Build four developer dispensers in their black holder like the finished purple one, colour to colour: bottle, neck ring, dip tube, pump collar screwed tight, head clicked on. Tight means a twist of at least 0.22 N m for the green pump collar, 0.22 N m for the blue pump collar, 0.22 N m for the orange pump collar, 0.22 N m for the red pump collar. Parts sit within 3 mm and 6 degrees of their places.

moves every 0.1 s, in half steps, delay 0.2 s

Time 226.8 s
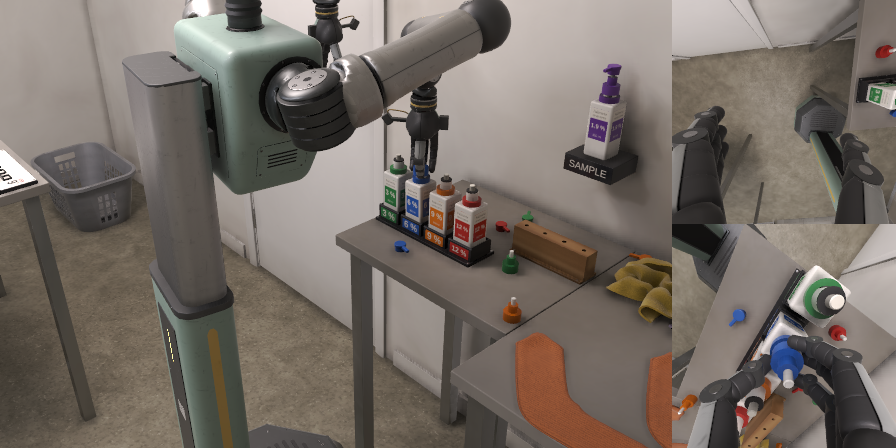C529 R545675632500600499527501596029t500480644i523513644m500527647r477508643e560576565 L490641712499600499547500412126t500576645i523426647m500426647r477426647e420546695

R499498496500512500500
hold
R499498498t500518493m500475492r500498499
hold
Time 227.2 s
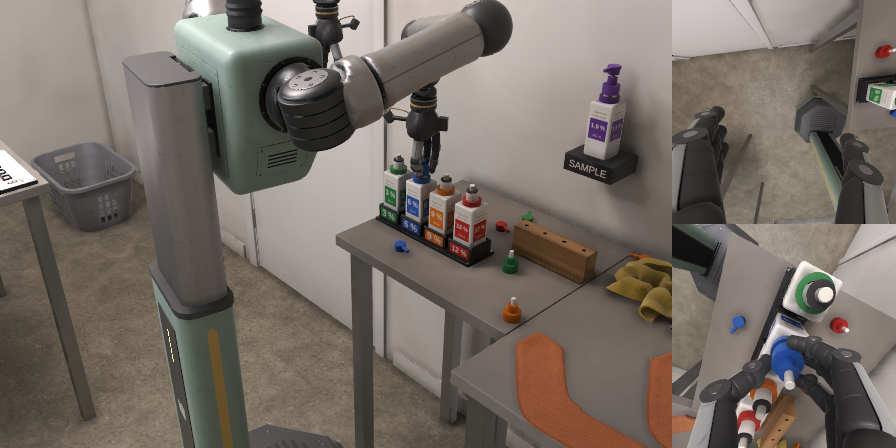C529 R545675632500600500538500592030t500480644i523512644m500527647r477509643e561577565 L490641711499600499547500412126t500576645i523426647m500426647r477426647e420546695

hold
R499498496500518500500t500521491i500497499m500473491r500496499
R499498496500534500500t500524490i500496499m500472490r500495498
R499498498500550500500m500471490r500494498e503510501
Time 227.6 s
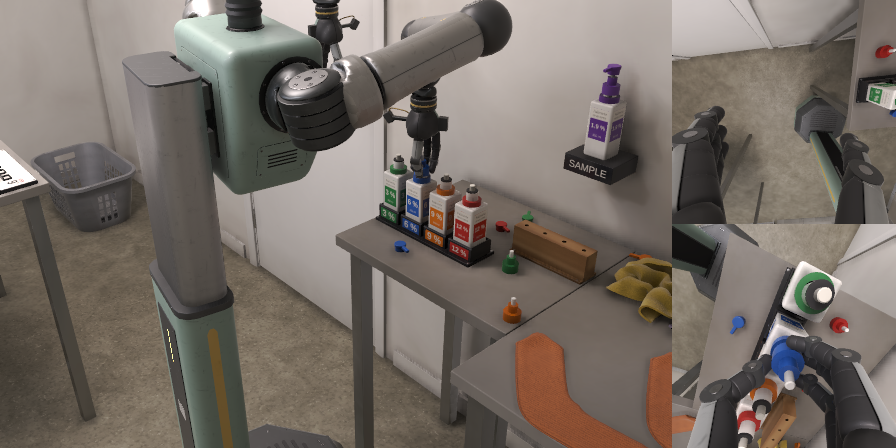C529 R545675633500600500540500592029t500480644i523512644m500527648r477509643e561577565 L490641712499600499547500412126t500576645i523426647m500426647r477426647e420546695

R497498499500560500500r500492497
R499498498500550500500m500470489
R499498498500530500500i500501501
R499498498500518500500
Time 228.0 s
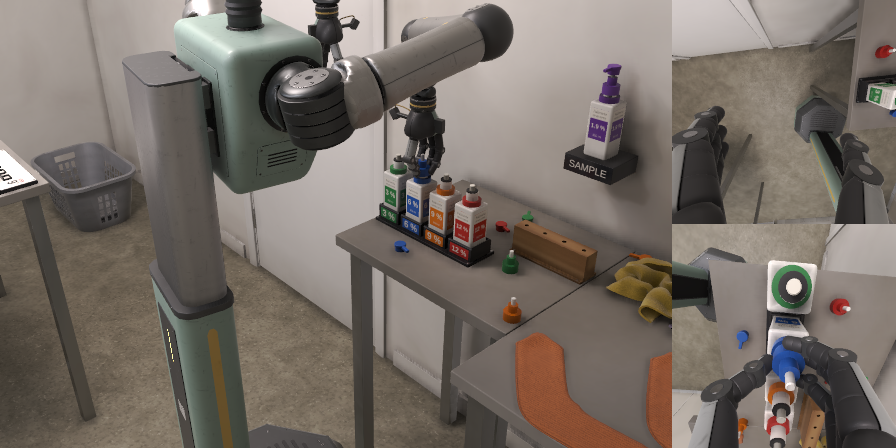C529 R545675633500600500570500572029t500481644i523508643m500527648r477509643e562580565 L490641711499600499547500412126t500576645i523426647m500426647r477426647e420546695

hold
R501498497i500503501
hold
Rt500518493i500502501m500476493r500494498
Rt500506498i500501500m500492498r500498499
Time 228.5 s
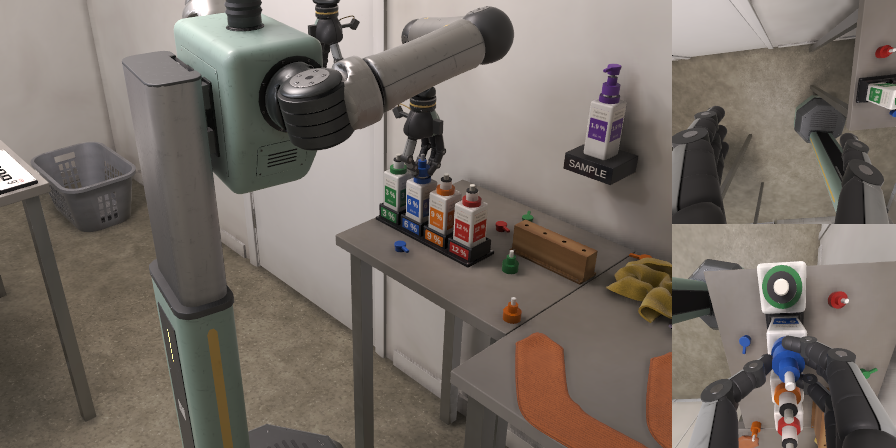C529 R545675633500600500576500565029t500481644i523507644m500527648r477509644e562581565 L490641711499600499547500412126t500576645i523426647m500426647r477426647e420546695

Rt500499500i500501500m500501500r500501500
hold
Rt500499500i500502500
Rm500500499r500500499
Rt500497500i500505501m500502500r500502500
Rt500492500i500514502m500505499r500511501
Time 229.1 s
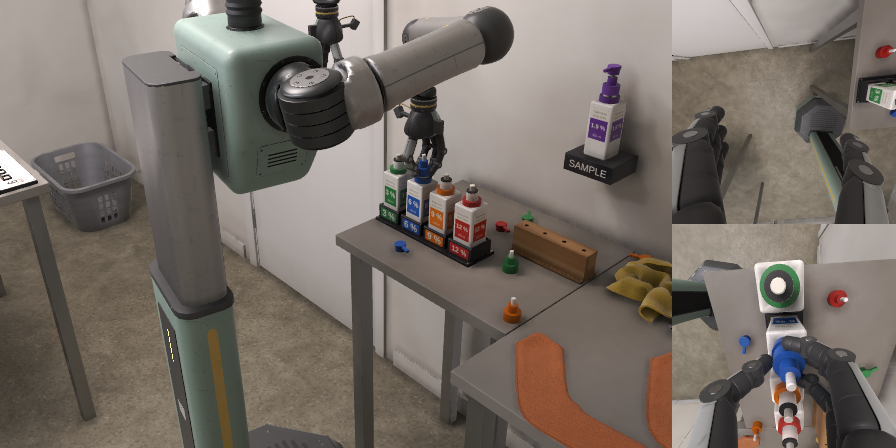C529 R545675633500600500577500564033t500479644i523507643m500530648r477511644e562581565 L490641712499600499547500412126t500576645i523426647m500426647r477426647e420546695

Rt500489501i500526503m500508499r500520502
Rt500488500i500531502m500509498r500525501
Rt500492501i500528501r500524501
Rt500496500i500508500m500501500r500508501
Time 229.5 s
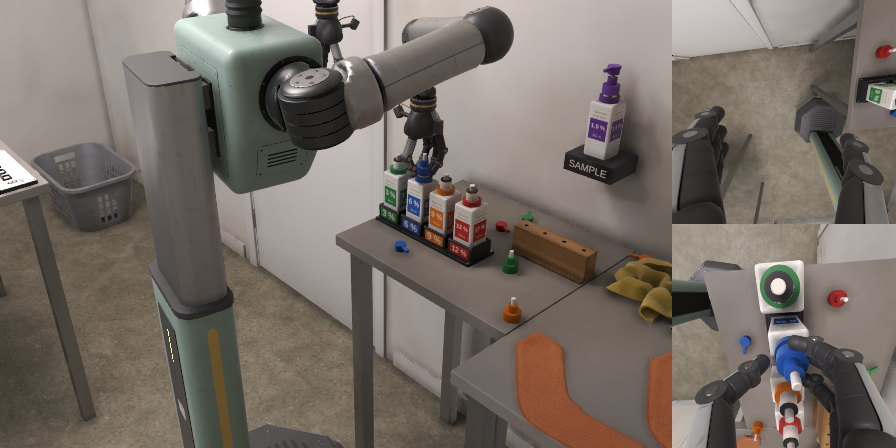C529 R545675633500600500577500564045t500473644i523518645m500535647r477519645e562581565 L490641711499600499547500412126t500576645i523426647m500426647r477426647e420546695

Ri500497500m500497500r500498501
Ri500492501m500495501
Rm500495500
Ri500497500m500496500
